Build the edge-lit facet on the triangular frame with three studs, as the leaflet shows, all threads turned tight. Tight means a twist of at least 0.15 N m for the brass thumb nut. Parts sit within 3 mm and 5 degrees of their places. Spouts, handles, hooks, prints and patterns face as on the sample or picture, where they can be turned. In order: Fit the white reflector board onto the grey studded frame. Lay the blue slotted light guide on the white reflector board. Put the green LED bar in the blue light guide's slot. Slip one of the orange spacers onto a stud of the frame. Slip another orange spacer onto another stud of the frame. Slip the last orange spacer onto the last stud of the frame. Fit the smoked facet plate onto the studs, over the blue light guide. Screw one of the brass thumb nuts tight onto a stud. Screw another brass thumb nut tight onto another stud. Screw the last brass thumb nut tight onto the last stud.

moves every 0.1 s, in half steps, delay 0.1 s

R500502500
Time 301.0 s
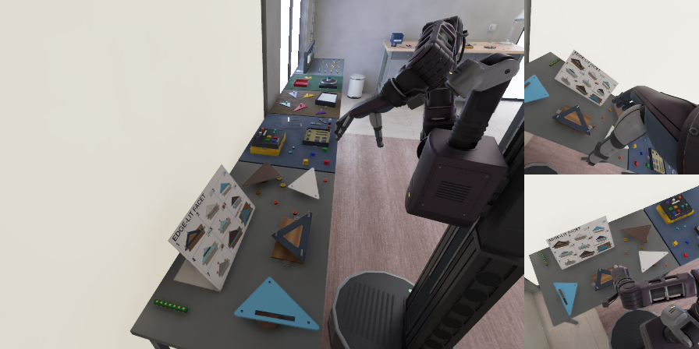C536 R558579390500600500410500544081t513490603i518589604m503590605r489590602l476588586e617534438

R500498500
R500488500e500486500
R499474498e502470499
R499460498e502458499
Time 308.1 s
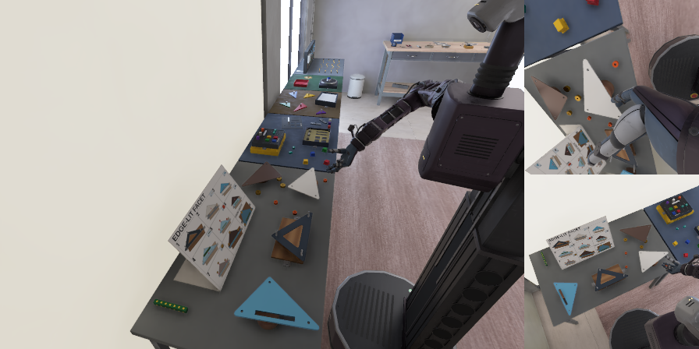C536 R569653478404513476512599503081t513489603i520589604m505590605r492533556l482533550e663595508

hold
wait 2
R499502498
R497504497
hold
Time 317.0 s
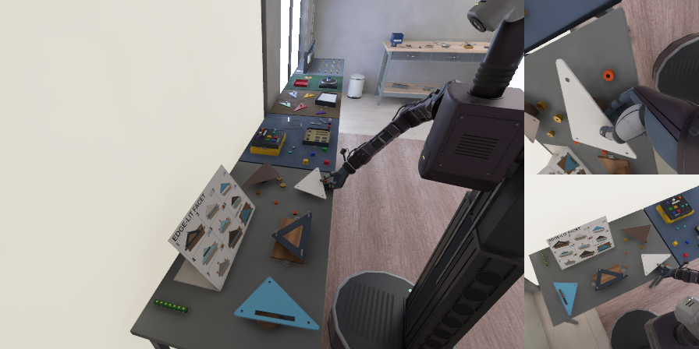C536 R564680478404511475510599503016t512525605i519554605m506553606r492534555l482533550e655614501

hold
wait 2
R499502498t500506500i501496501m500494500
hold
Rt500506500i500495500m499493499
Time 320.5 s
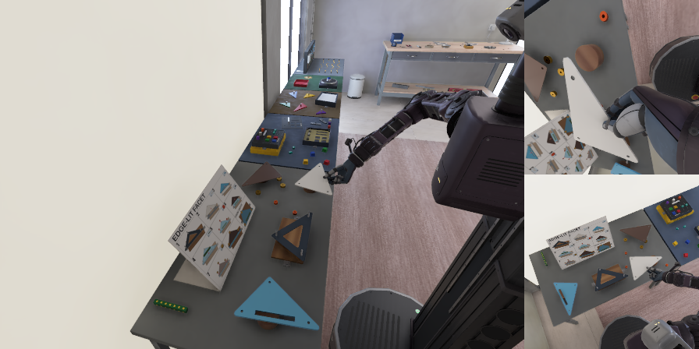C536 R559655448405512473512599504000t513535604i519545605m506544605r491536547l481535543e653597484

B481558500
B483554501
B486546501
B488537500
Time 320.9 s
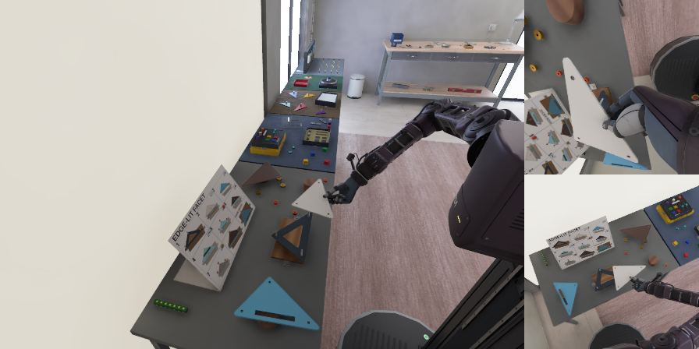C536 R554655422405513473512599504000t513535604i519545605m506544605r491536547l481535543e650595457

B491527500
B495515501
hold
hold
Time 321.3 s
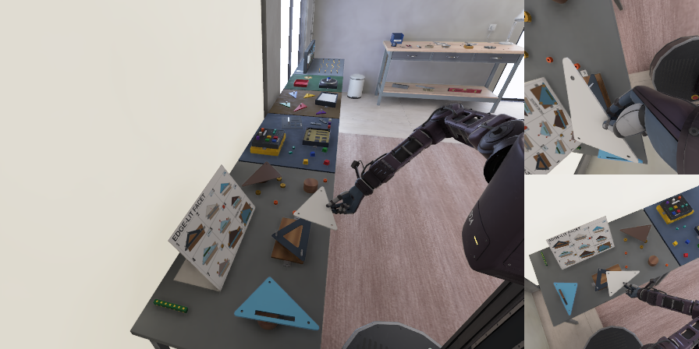C536 R554654412404513473512599504000t513535604i519545605m506544605r491536547l481535543e649595444

hold
hold
hold
hold
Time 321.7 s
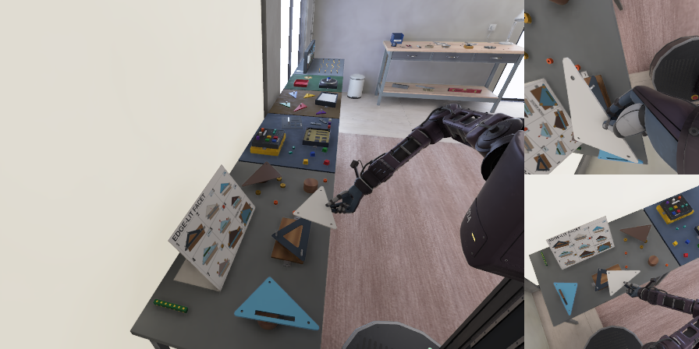C536 R554655413405513473512599504000t513535604i519545605m506544605r491536547l481535543e649595445

hold
hold
R489502496500506500500
R474500483500512500500
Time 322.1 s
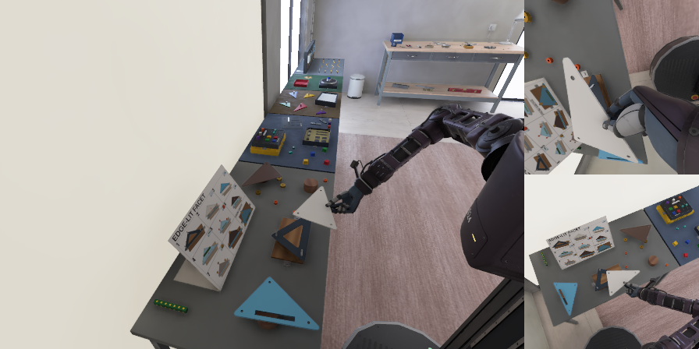C536 R554655413404513473512599504000t513535604i519545605m506544605r491536547l481535543e649595445

R453502464500520500500
R437504452500528500500
R438516453498528501500
R450528461498524501500t505537474i496480489m498479486
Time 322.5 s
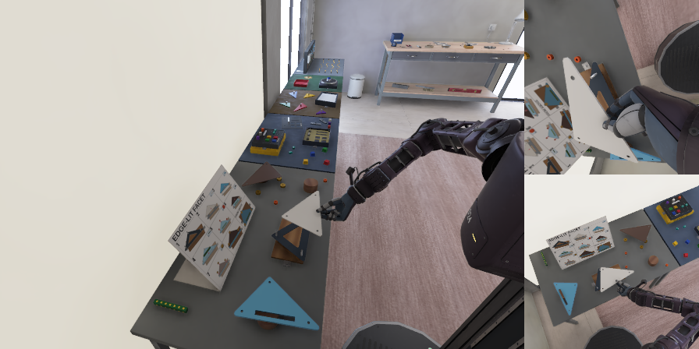C536 R543655405401513488512599502000t513535604i519545605m506544605r491536547l481535543e641605442

R473534478
R491530492500506500500
R501520502
hold
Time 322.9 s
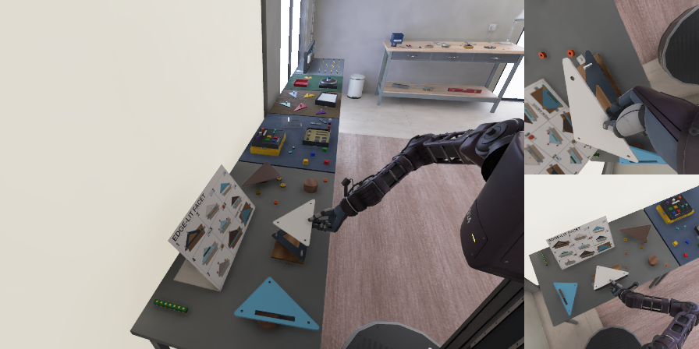C536 R538660401401512497512599501000t512535604i519545605m505544605r491536547l481535543e634616437

hold
hold
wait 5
R502504506
hold
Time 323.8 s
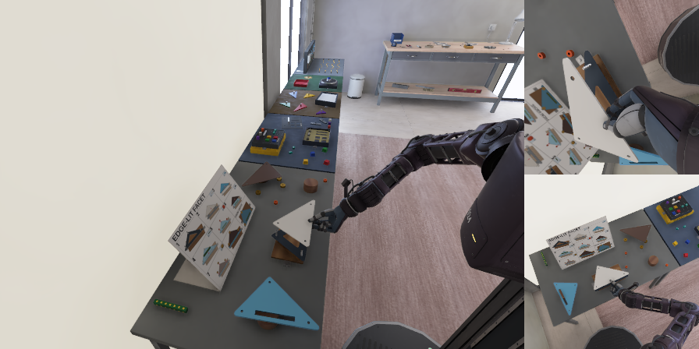C536 R538661401401512497512599501000t512535604i519545605m505544605r491536547l481535543e634617437

hold
hold
R500512506504500502500
R497524508507502502500
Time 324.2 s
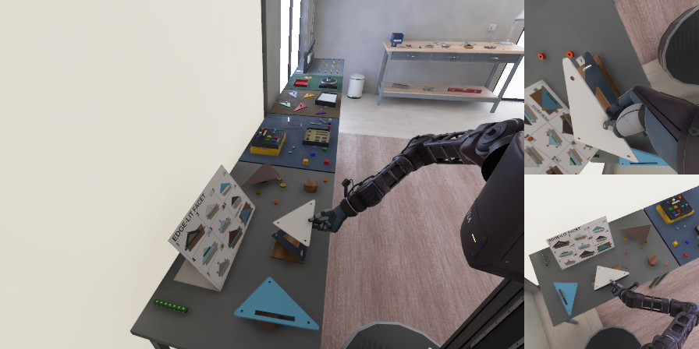C536 R538661402401512497512599501000t512535604i519545605m505544605r491536547l481535543e634616437

R495536507508502503500
R495540507507502502500
R497534505504502502500
R500526506
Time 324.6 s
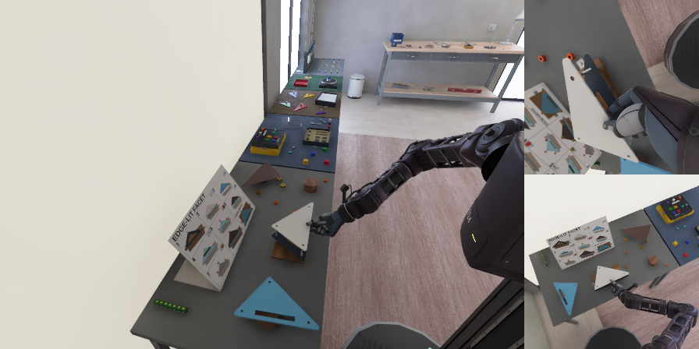C536 R537667403401511499511599506000t512535604i519545605m505544605r491536547l481535543e634620435

R501516502
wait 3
Rt505537475i496481490m499480487
hold
hold
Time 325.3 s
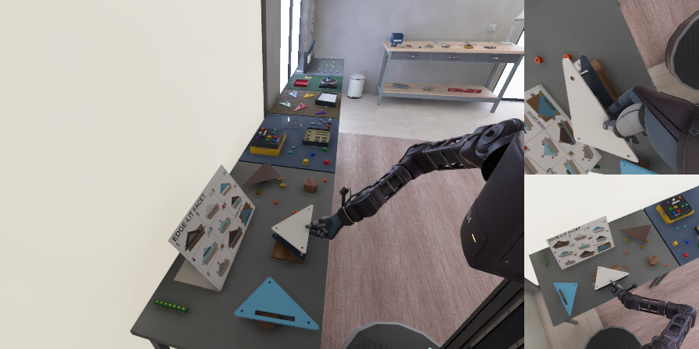C536 R537670403401511499511599507000t512535604i519545605m505544605r491536547l481535543e633622433

R500500503
R501498502501502502500
hold
hold
hold
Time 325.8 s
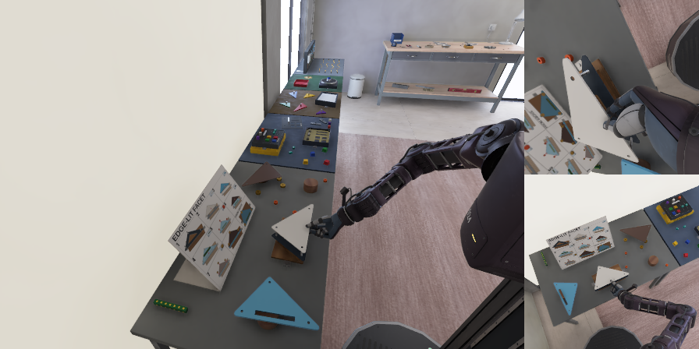C536 R537669403401510500510599507000t512535604i519545605m505544605r491536547l481535543e633622433

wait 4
R501504502499500498500
R500508500
R500512500497498497500
R500514500
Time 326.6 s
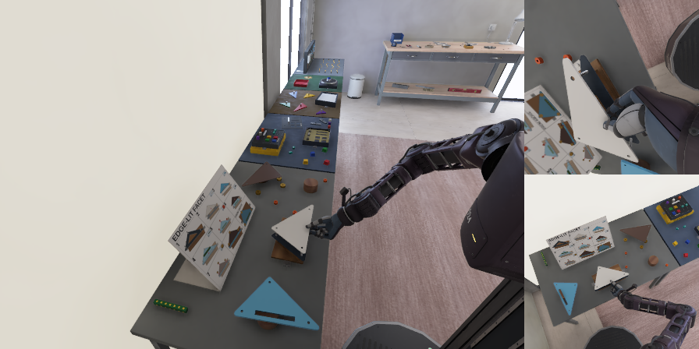C536 R537670403401511500511599507000t512535604i519545605m505544605r491536547l481535543e633622433

R500514503499500498500
R501514502
R501512502
R500508503
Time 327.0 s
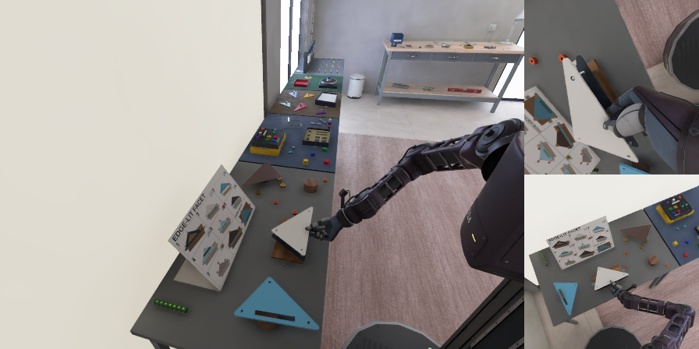C536 R537672403401512499512599506000t512535604i519545605m505544605r491536547l481535543e633623433

hold
R501502502
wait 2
R503504503
hold
R501504504500500497500
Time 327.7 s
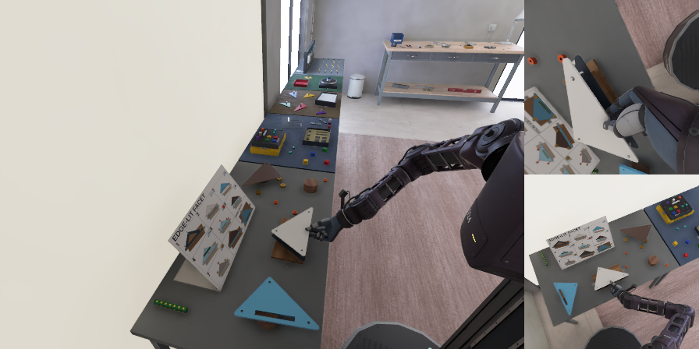C536 R537672403401512499512599506000t512535604i519545605m505544605r491536547l481535543e633623432

R500506503498500494500
R501508502496500490500
R501508502495500486500
R500506500495502483500
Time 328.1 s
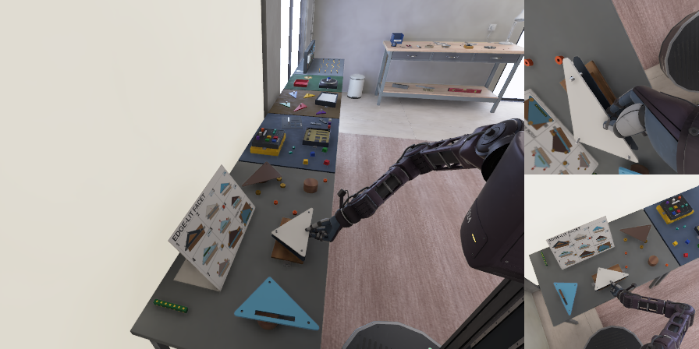C536 R537673403402518499517598504000t512535604i519545605m505544605r491536547l481535543e631622433

R498504501497502481500
R498504501499500480500
R500506503500500479500
R500506503499500480500
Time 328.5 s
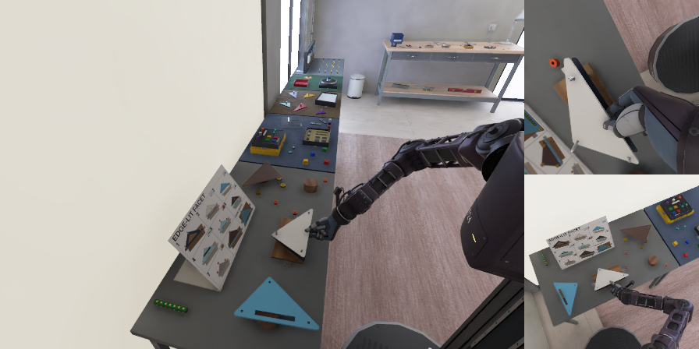C536 R537674403405530500530595502000t512535604i519545605m505544605r491536547l481535543e627620435

R500506503500500484500
R500504503501500489500t504536476m499479486
hold
hold
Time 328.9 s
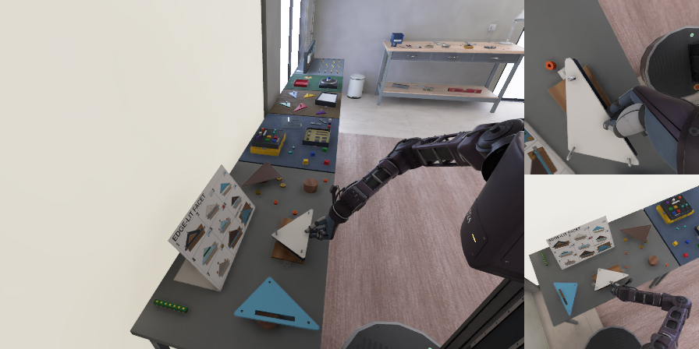C536 R537674403408540500540592503000t512536603i519545605m505544605r491536547l481535543e623618435

R507506502t503530482i497484492m499482489
R517506501t501512495i499494497m500493496
R528506502t500499500i500501500m500501500
R540500500t500498500i501503500m500503500
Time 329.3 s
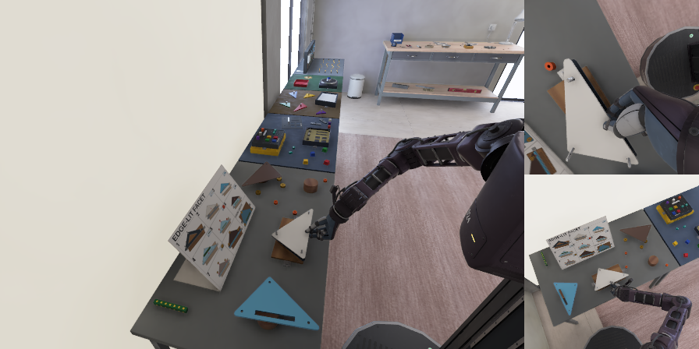C536 R537675403408540500540592503000t512534604i519545605m505545606r491536547l481535543e623618435

R543472500t500497499i500505500m500505499
R533446501t500493500i500507500m500507500r500498502l500500501
R520428501t501493501i500505500r500498505l501498505
R513426502r500499504l500499503
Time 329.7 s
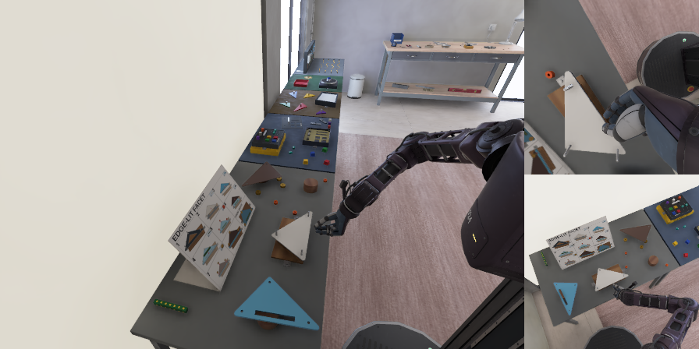C536 R545667402408540500540592503009t512530604i519552605m505551605r491535548l481535543e629615438

R508442503l501499505
R505462503r500500502
R503482503l501499503
R500496503l500500501
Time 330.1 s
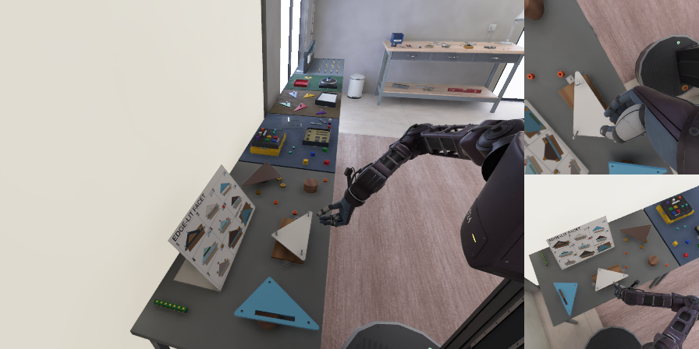C536 R546656402408540500540591503014t512526605i519553605m505552606r491534552l482533548e630609441

Rr500500502l500500501
hold
hold
R499504490498498501500t500497500i501503500m500503500r500500501
R496504471498496504500
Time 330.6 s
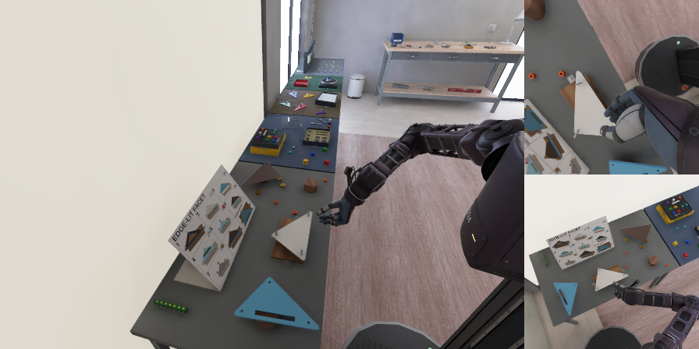C536 R546656402408540500540592503014t512526605i519553605m505552606r491534554l482533550e630608441

R489502445499492508500i500502500
R485502422499490511500e446560460
R483502408498488513500
R484502403496488514500
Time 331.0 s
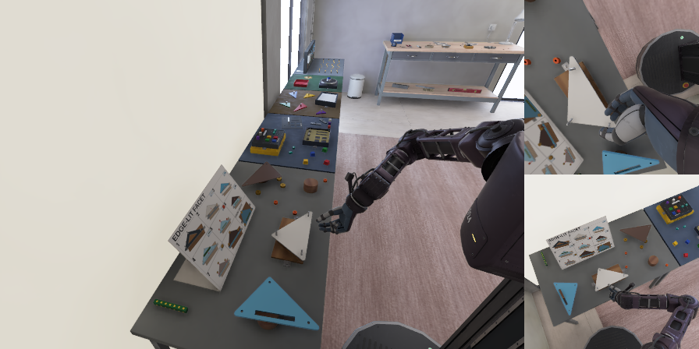C536 R544656392407536495535593504020t512523605i520556605m505555606r491534555l482533550e626614438

R484502403498486515500
R483502401498486515500
R482502404496486514500
R482502404495486515500
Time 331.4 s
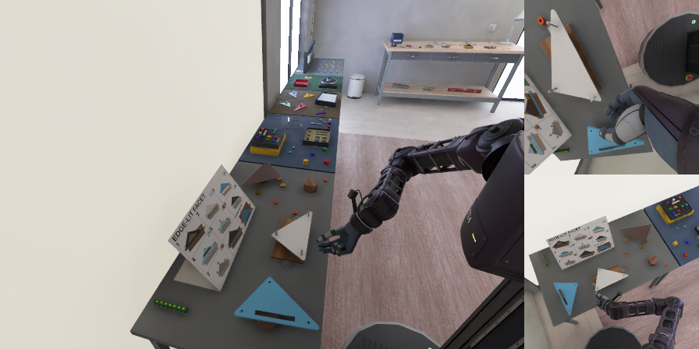C536 R540655371404526486525597505020t512523605i520556605m505555606r491534555l482533550e617625429

R486502414495486512500
R488502428496488511500
R492502451498492507500
R496502471498496504500
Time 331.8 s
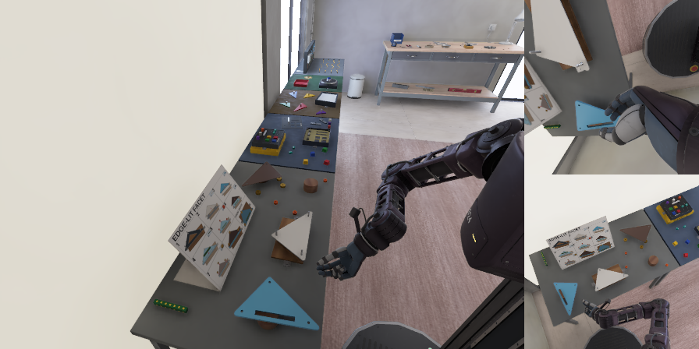C536 R536655353404517477516599504020t512523605i520556605m505555606r491534555l482533550e610632419

R498502489
hold
hold
R503504503
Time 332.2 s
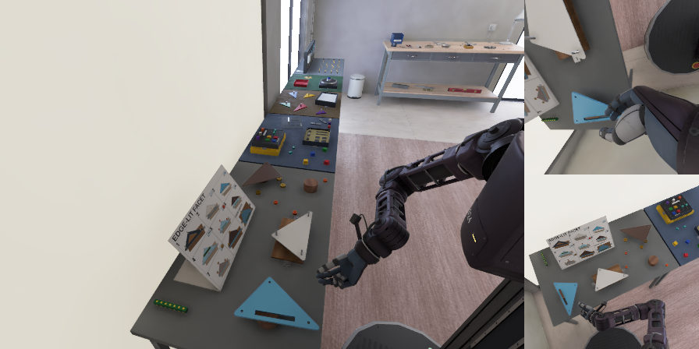C536 R536655348404515475514599504020t512523605i520556605m505555606r491534555l482533550e608633416

hold
B502497504
B506489515
B512477530
B519466545
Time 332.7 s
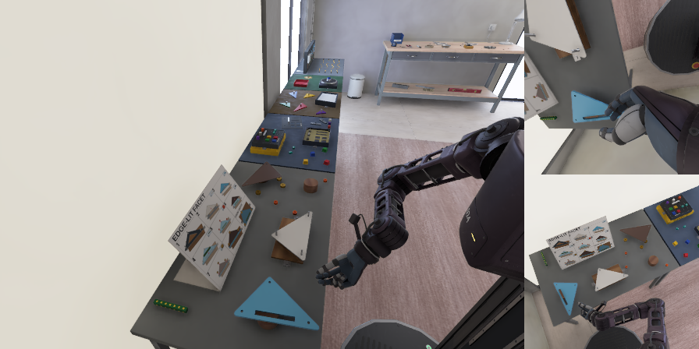C536 R535655348405515472514599505020t512523605i520556605m505555606r491534555l482533550e606633418

B525458557
B529452565
B530450568
B530450568
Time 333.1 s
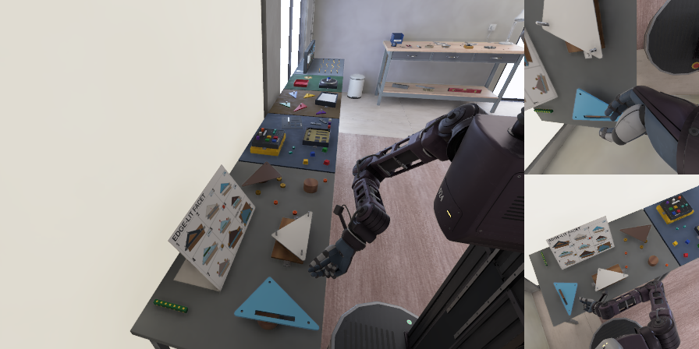C536 R530655354412515456513599507020t512523605i520556605m505555606r491534555l482533550e590633433

B527454563
B524458557
B518467544
B512478529
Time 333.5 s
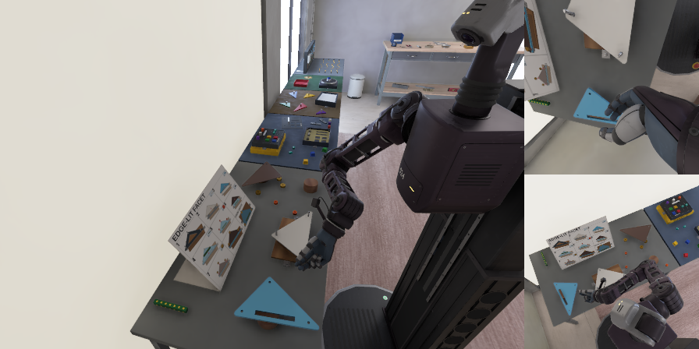C536 R523655359421515440512599509020t512523605i520556605m505555606r491534555l482533550e567634445

B505489512
hold
hold
hold
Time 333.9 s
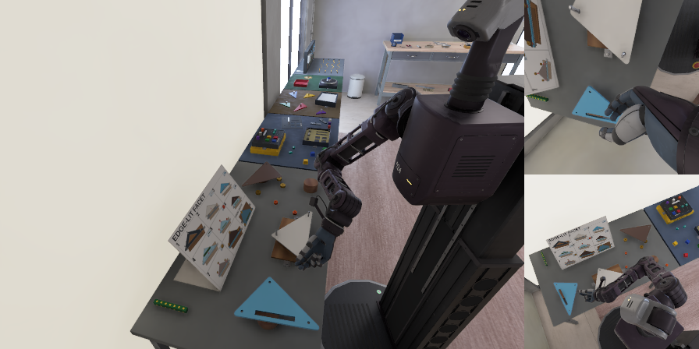C536 R523655359424515437511599510020t512523605i520556605m505555606r491534555l482533550e559634446

hold
hold
hold
hold
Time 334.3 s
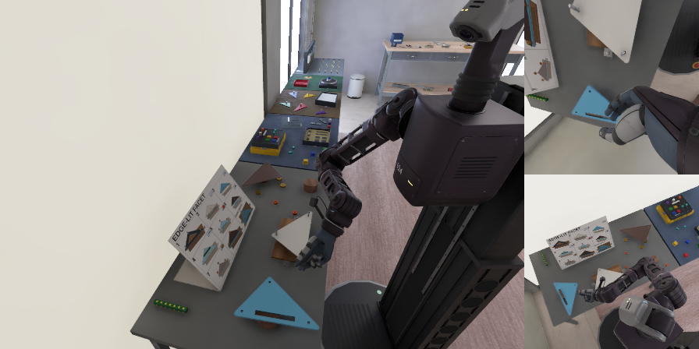C536 R523655358424515437511599510020t512523605i520556605m505555606r491534555l482533550e559634446

R496514495
R491530492
R491552489
R492566491
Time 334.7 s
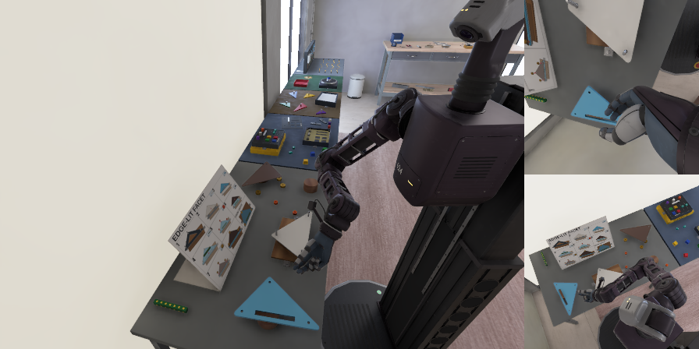C536 R521659357424515437511599509020t512523605i520556605m505555606r491534555l482533550e560635445

R495558494
R497540497
R502520499
R502508499
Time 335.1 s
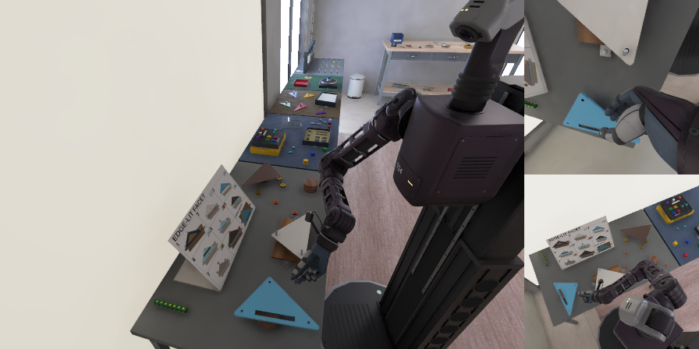C536 R520669357424515437511599510020t512523605i520556605m505555606r491534555l482533550e562637444

hold
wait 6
R502500496
R500500494
hold
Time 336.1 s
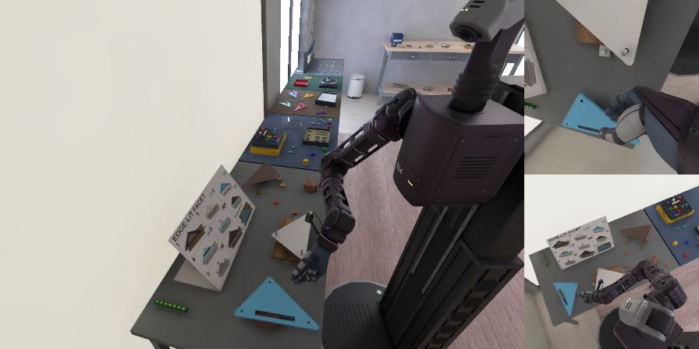C536 R520669356424515437511599510020t512523605i520556605m505555606r491534555l482533550e562637444

hold
R502502499
hold
R502506499
R500516497
R498528494500498500500
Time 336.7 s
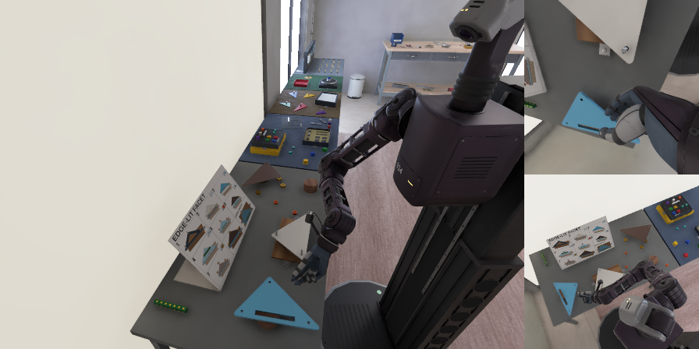C536 R520669356424515437511599510020t512523605i520556605m505555606r491534555l482533550e562637443

R495542491
R491548489
R485542486
R483530483
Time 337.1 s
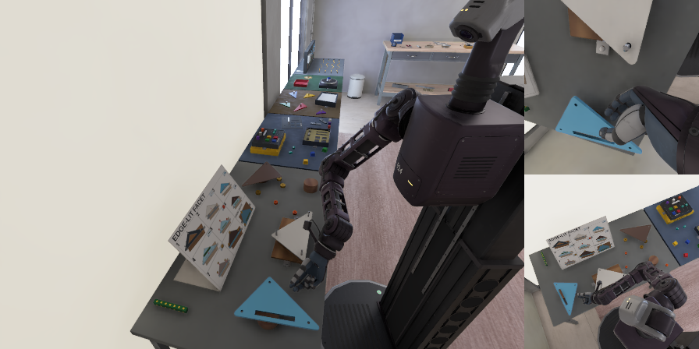C536 R519676354424515437511599510020t512523605i520556605m505555606r491534555l482533550e563639441

R481518482
R483508483
R485502486
R488502489
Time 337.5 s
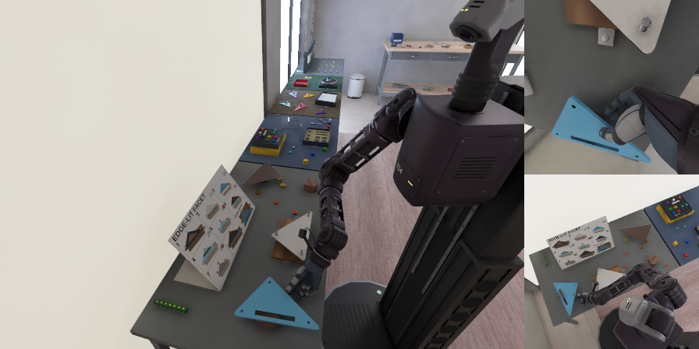C536 R515680351424515437511599510020t512523605i520556605m505555606r491534555l482533550e562639437

R493502492
hold
hold
hold
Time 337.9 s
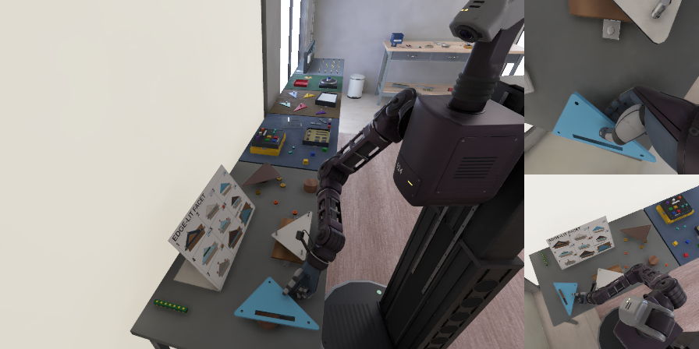C536 R514680350424515437511599510020t512523605i520556605m505555606r491534555l482533550e561639436

hold
Rt500506500i500496500m500494500
hold
Rt500506500i500496500m500494500
Rt500505500i500496500m500494499
Rt500505500i500496500m500494500
